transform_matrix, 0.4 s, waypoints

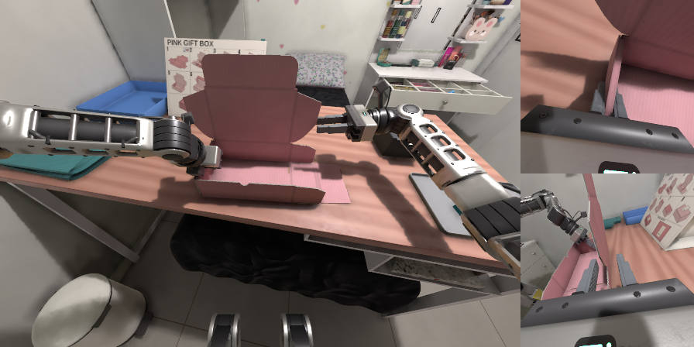R 552 -167 134, 9 99 -12, 100 -9 1, 33. L 500 149 29, 56 -4 -83, -8 -100 0, 9. Base. Head 0 46. Camera 120 0 385, 70 0 -72, 0 -100 0
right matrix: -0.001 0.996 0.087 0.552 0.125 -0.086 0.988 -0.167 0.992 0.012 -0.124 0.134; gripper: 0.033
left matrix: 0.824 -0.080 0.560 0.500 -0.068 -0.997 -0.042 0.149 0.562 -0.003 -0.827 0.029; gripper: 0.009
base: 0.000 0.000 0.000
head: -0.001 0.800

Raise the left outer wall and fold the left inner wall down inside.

right matrix: 0.023 0.996 0.081 0.565 0.392 -0.083 0.916 -0.176 0.920 0.011 -0.392 0.095; gripper: 0.009
left matrix: 0.820 -0.079 0.566 0.499 -0.069 -0.997 -0.039 0.149 0.568 -0.007 -0.823 0.026; gripper: 0.000
head: 0.003 0.799
